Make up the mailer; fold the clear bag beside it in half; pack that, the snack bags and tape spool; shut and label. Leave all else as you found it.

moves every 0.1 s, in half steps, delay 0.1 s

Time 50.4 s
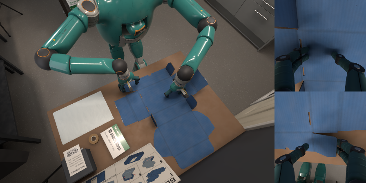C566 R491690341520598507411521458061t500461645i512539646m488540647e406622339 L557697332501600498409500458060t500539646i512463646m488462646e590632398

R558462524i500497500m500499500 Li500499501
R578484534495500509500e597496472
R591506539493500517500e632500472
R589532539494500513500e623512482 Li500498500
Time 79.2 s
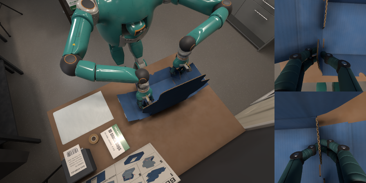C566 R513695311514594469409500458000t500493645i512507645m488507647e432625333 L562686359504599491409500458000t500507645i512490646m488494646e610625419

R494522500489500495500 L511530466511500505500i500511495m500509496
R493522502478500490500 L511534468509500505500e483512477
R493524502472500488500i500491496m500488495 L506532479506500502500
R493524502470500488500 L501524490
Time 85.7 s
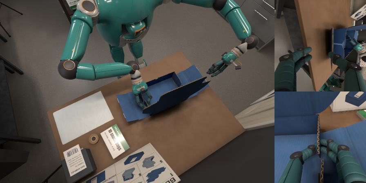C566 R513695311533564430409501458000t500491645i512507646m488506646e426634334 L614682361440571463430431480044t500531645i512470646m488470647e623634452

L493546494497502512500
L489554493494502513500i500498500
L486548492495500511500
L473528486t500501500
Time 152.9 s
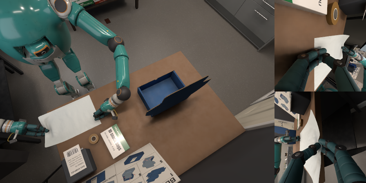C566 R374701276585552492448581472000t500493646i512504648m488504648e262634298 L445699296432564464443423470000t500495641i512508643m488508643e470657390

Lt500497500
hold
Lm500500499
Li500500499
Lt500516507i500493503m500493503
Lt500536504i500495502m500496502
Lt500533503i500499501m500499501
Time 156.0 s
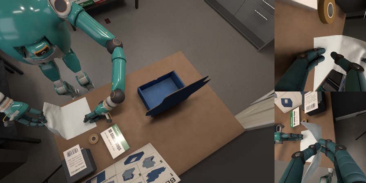C566 R387669283549583473417534456000t500493646i512504648m488504648e285618290 L438699292432564464443423470014t500536646i512505644m488505644e468657386

R529498514483500533500 L476512489t500495500
R529502514483500533500 L477512492t500495500
R529506514481500530500 L475512491t500495500
R529510514481500530500 L476512489t500495500
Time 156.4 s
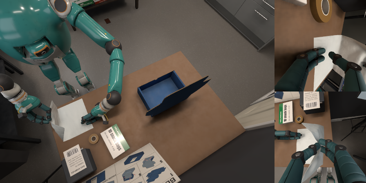C566 R393668285527588462412507454000t500493646i512504647m488504648e305614289 L433699290432564464443423470008t500530646i512505644m488505644e467658385

R529518514483500533500 L476512489t500495500
R533526517483500533500 L478512490t500495500
R536534518483500531500 L482512491t500495500
R542540522483500531500 L487512494t500495500
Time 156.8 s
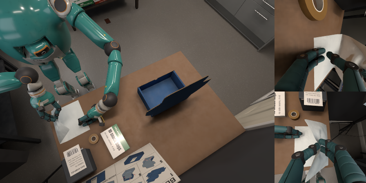C566 R399672289506587450413480454000t500493646i512504647m488504648e326612294 L429699287432564464443423470002t500524646i512505644m488505644e465658382

R542548522485500523500 L494504498t500495500
R538552521493500511500 L501490504t500494500
R529552516 L513480512t500495500
R520548512501500496500 L526476518t500495500
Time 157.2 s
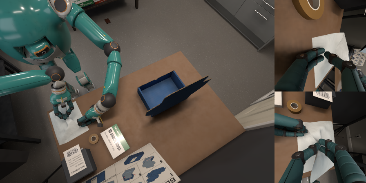C566 R408681293491581443418461457000t500493646i512503647m488504648e344617302 L428698287432565465443424470000t500518646i512502645m488502645e465658382

R512544508502498494500 L531476525t500495500
R507540504504498495500 L532474527t500495500
R503536503503500497500 L528474526t500495500
R502534501501500496500 L519476522t500495500
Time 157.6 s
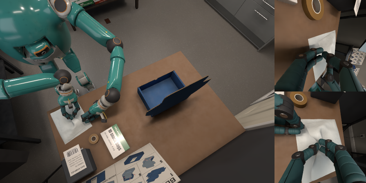C566 R411691295494582444418464456000t500493646i512504647m488504648e347623303 L434692292432564464443423470000t500512646i512500646m488500646e470655387

R502526501 L508484515t500494500
R502512501502500499500 L505492505t500498499i500497500m500497500
R500504500
Lt500499499
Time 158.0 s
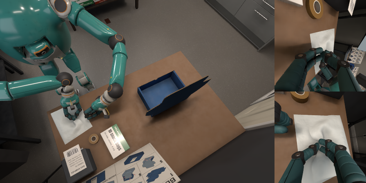C566 R411696295495583444417466456000t500493646i512504647m488504648e347626303 L436689295432564464443423470000t500508646i512498647m488498647e472653390

R498502499500500500500 Lt500495498i500502498m500502498
Lt500491496i500506497m500506497
R500502500 L490508497504494495500t500489495i500507496m500507496
L475520491508486486500t500497498i500502499m500502499
L470526488509482484500t500499500i500501500m500501500
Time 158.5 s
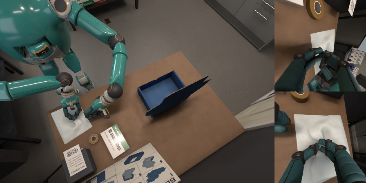C566 R411696295495583444417466456000t500493646i512504647m488504648e347626303 L436689295434566464442425468000t500505644i512498646m488498646e472653390

L478528490507486489500
L487530494504494495500i500501500m500501500
L493528496
R502498501500496500500 L497520497
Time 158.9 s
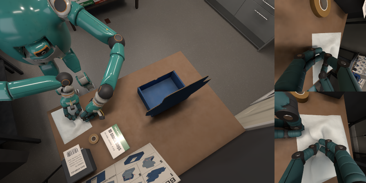C566 R411696295495583444417466456000t500493646i512504647m488504648e347626303 L431695293443573461440432459000t500506645i512497646m488497646e472653389

R505488504499492502500 L498510499t500499499
R507478504497488503500
R509476506497486503500
R511480505497488503500 Lt500498499
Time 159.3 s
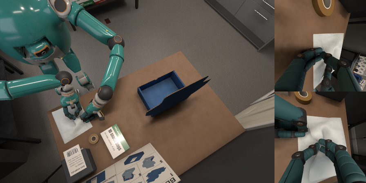C566 R413694296497582443420464452000t500493646i512504647m488504648e347625303 L431698292444573461439432459000t500507645i512498646m488498646e471654389

R512486508499494504500 Lt500496499i500506499m500506499
R516490511496496505500 Lt500492496i500509497m500509497
R516494511496498505500 Lt500490495i500510496m500510496
R512498509 L498500499500498500500
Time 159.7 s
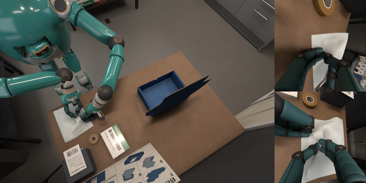C566 R415690297498581442424461448000t500493646i512504647m488504648e350622305 L431698292444573462439432459000t500507645i512500646m488500646e471654389

hold
hold
hold
hold
hold
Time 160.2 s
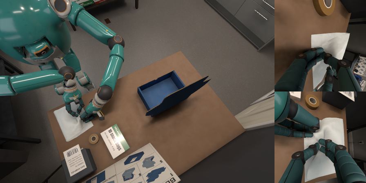C566 R417690298497581441425460448000t500493646i512504647m488504648e352622307 L431698292444573461440432459000t500506645i512501646m488501646e471654389

hold
hold
hold
hold
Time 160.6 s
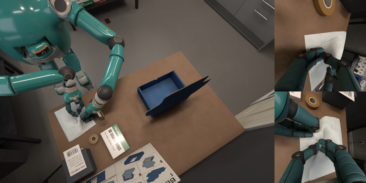C566 R417690298497581441425460448000t500493646i512504647m488504648e352622307 L431698292444573461440432459000t500506645i512501646m488501646e471654389

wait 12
R502504501t500511495i500492496m500491496 L511492507t500488494i500510495m500510495
R502506501t500498498i500504499m500504498 L524484519t500478487i500518490m500518490
R501508502t500482499i500520499m500520499 L537476533t500470479i500525484m500525484
R501506502t500476499i500524499m500523499 L547470542t500470479
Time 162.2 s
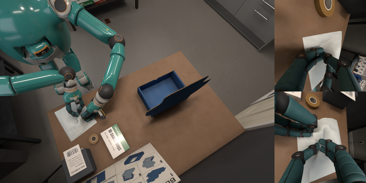C566 R417691298497581441425460448000t500493646i512504647m488504648e352623307 L433696294444573461440432459000t500506644i512501646m488501646e472653391

R502506501i500522500m500522500 L552466545t500472480
R502508501t500489500 L549470542t500477483i500518487e522472541
R502508501 L530480527t500482486i500514490m500514490
R503502503 Lt500512506i500487505m500487505
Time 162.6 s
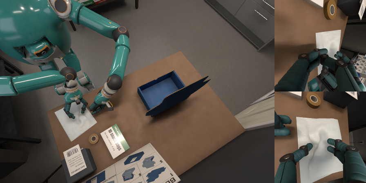C566 R417692299497581441425460448041t500470645i512528647m488528647e352624307 L444689303444573461440432459000t500495639i512511641m488511641e478648401

R505480504 Li500485506m500486506
R507454504 Lt500511506m500487505
R503440503501500496500 Lt500510506
R494440498505502491500 Lt500501501i500498500m500498500
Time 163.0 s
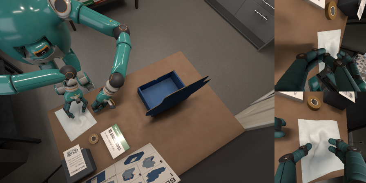C566 R418688299497581441425460448044t500469645i512530647m488530647e353621308 L445689305444573461440432459000t500495639i512505643m488505643e478647402

R476460487513502483500 Lt500512506i500490504m500490504
R460482479518502474500
R453494473519502468500
R453500473522502466500 Lt500513506i500490504m500490504
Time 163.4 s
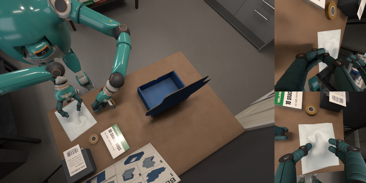C566 R414679297508585448420474446044t500469645i512530647m488530647e342616300 L445689305444573461440432459000t500494639i512504643m488504643e478647402

R452502472521504468500
R452502472521504468500 Lt500514505i500489504m500489504
R453502475521502468500e385514473
R453502473521502468500 L496500499
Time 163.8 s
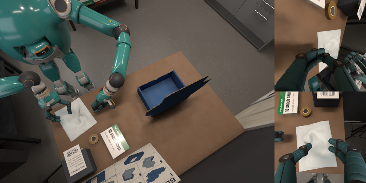C566 R404679292529587460416503446044t500469645i512530647m488530647e318620290 L445689305444573461440432459000t500494639i512504643m488504643e478647402

R452502472521502468500 L473498493499500504500t500514506i500488505m500488505
R452502472522502466500 L448496486496500505500
R452502472522502466500 L436496485496500505500t500514506
R453504475521502468500 L434494484496500507500t500515506
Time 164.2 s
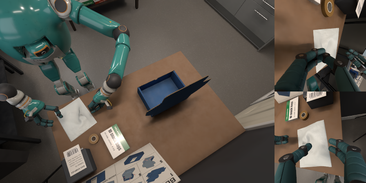C566 R394679286549583473419532451044t500469645i512530647m488530647e292624289 L439688303442571460441430459000t500494638i512505643m488505643e478648400

R453504475521502468500 L434494484496500507500
R453504475521502468500 L436494485494500507500
R453506473522504466500e419498530 L436494485494502507500t500515505
R455508473520504466500 L442496486496500507500i500487505
